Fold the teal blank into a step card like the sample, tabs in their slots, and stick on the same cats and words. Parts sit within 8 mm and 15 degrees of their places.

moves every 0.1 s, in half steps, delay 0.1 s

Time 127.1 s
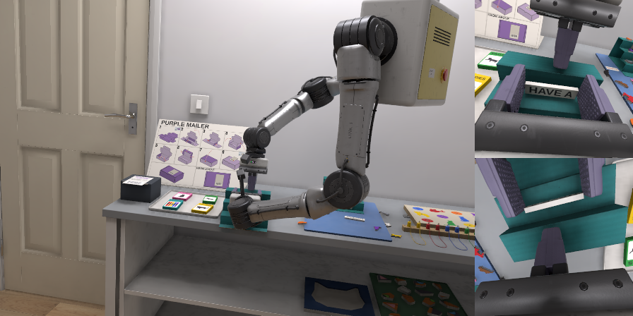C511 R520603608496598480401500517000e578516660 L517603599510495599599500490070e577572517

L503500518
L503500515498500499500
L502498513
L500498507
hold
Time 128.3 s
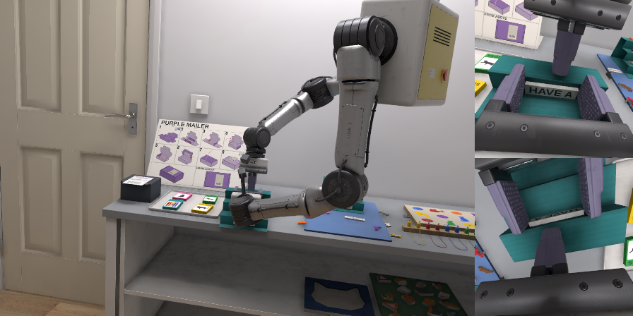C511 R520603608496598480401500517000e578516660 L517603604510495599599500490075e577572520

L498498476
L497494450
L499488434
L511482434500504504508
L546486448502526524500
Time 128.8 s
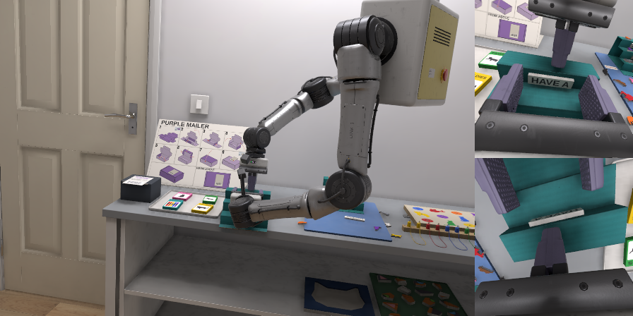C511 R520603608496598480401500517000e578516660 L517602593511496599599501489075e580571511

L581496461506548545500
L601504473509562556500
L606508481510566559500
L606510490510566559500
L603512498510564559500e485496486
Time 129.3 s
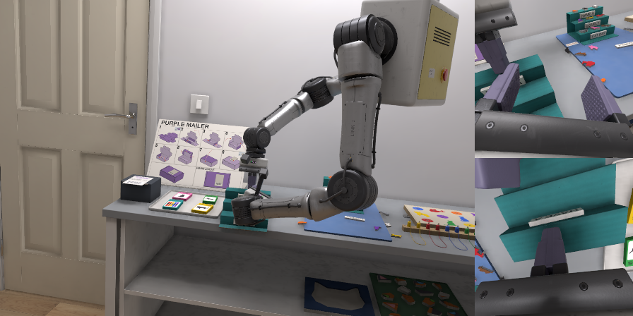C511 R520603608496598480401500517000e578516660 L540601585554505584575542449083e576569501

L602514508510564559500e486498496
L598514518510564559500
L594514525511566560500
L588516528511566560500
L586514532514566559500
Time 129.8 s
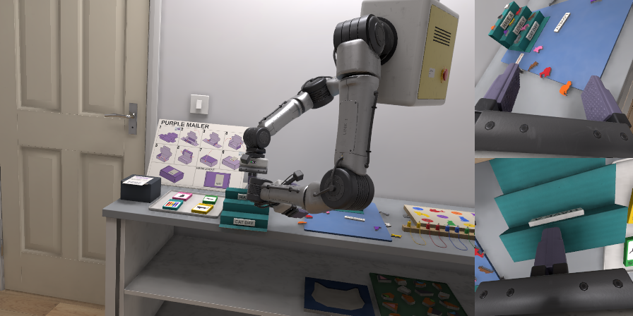C511 R520603608496598480401500517000e578516660 L566605589582537544505571430083e571569503

L583514532514564559500
L580514533515564557500
L580514533515564557500
L578512534515562557500
L578512536515562557500
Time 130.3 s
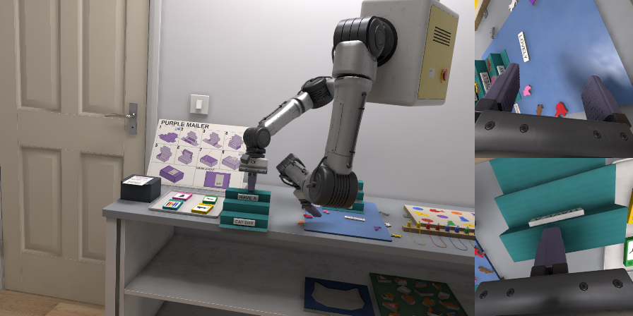C511 R520603608496598480401500517000e578516660 L585608597568572509438564454083e566570512

L576512537516562556500
L575510539518562557500
L573508538518564557500
L570510539518560552500
L555520532513546540500
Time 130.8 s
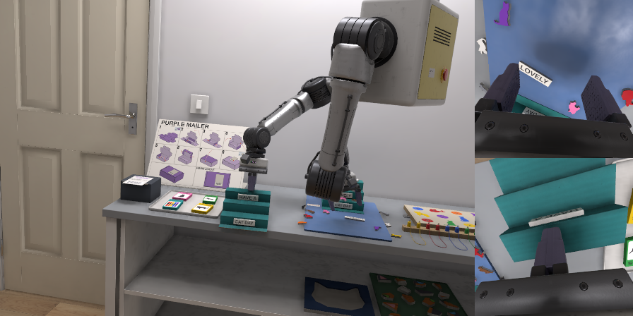C511 R520603608496598480401500517000e578516660 L605611607522597495403522510083e567571532

L537528519510530527500
L517520507505514512500
hold
L500500500
hold
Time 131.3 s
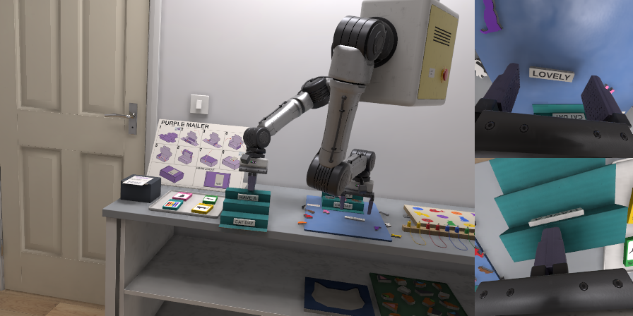C511 R520603608496598480401500517000e578516660 L614616612499600500406499534083e570570543

hold
hold
L501514498500498500497
L502528497500498500496
L502534497501498498500
L501530498
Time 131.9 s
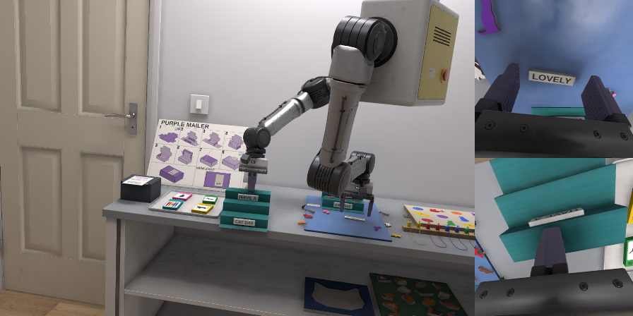C511 R520603608496598480401500517000e578516660 L614619611500600500406500533080e571570542

L501526498500498500497
L503518499
L500508500500500500497
L500502500
L500500500500500500497
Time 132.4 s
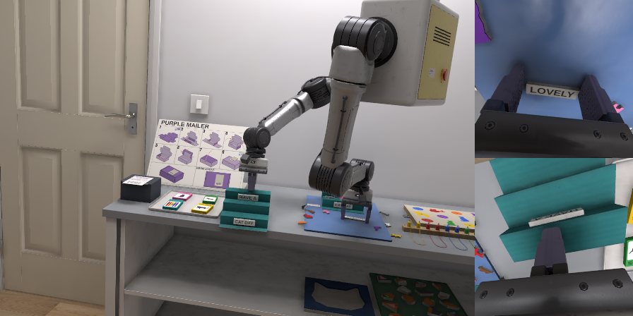C511 R520603608496598480401500517000e578516660 L614624611500600500405500532073e571570542

hold
L501500498500500500497
hold
hold
L500500500500500500496
L500500500500500500509
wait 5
L503484499
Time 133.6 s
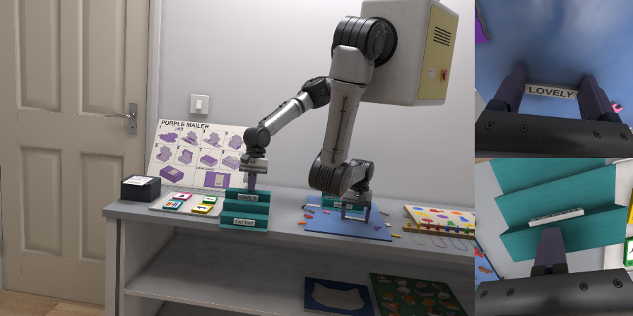C511 R520603608496598480401500517000e578516660 L614624611500600500405500532070e571570542

L501468498
L493450496500504500500
L477442491500512500500
L443448478498540503500
L407464462498568508500
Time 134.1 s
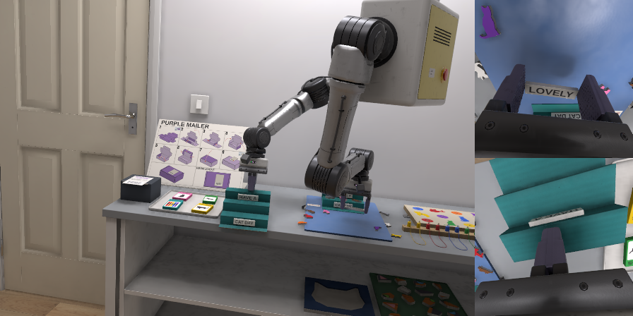C511 R520603608496598480401499517000e578516660 L611613610500600501408500539070e569570541

L386478449498584515500
L387484443500586521500
L393490442501582526500
L394496440504580533500
L395498441511578537500
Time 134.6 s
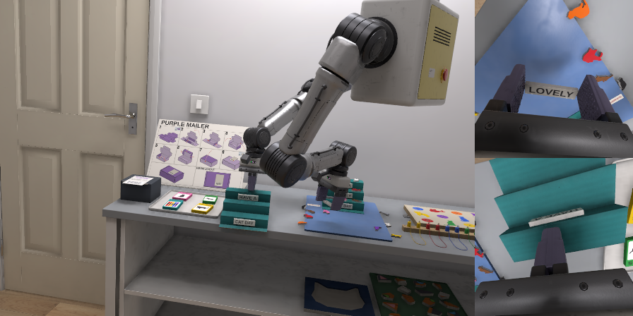C511 R520603608496598480401500517000e578516660 L582608596484598506460487591070e537563535

L399498443516574540500
L404498446521572543500
L408498451528570544500e417430440
L411496455532566544500e429428435
L414496461537564545500e445430424
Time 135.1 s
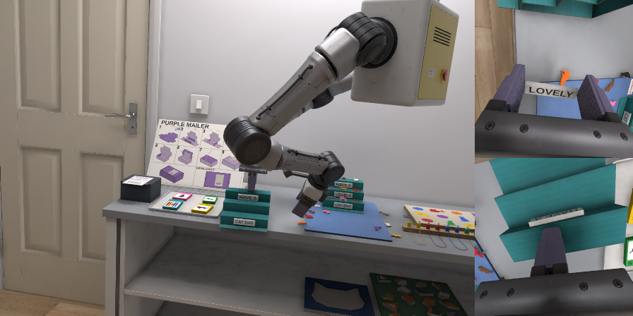C511 R520603608496598480401500517000e578516660 L556607582463582543533468589070e510546521

L416496469540562547500e468442405
L415498478543560546500e488454393
L420500486545556545500
L422502494548554544500
L425504505551554544500e491486504
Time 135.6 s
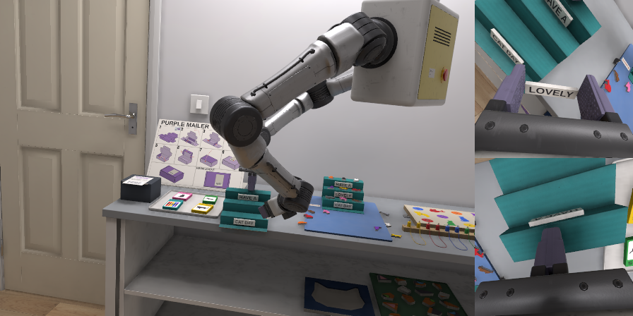C511 R520603608496598480401500517000e578516660 L532607576475537589588470537070e502530497

L426506508553554545500e491502532
L432506518553550545500e503522543
L443510527548544540500e516540549
L466514543532528525500e522542545
L490516557e518534541
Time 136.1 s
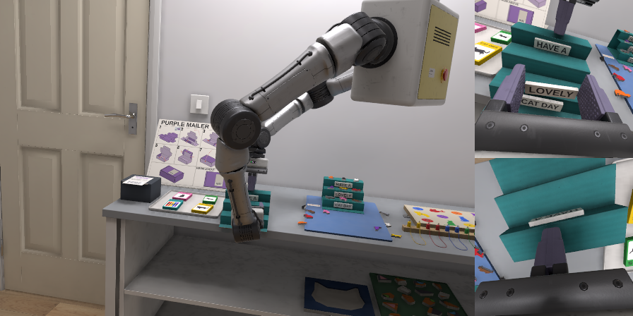C511 R520603608496598480401500517000e578516660 L516609580508495600600498492070e502534505

L501510542
L502504517
L500502500499500502500
hold
hold
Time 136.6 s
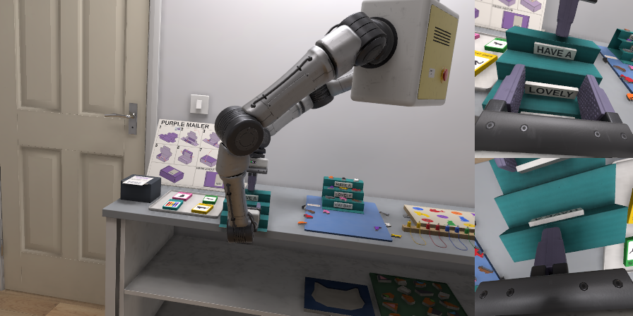C511 R520603608496598480401500517000e578516660 L516611587510493599600500490070e505539511

L500498507498500499500
L501498514
L501498519497502501500
L502500520
L502500517
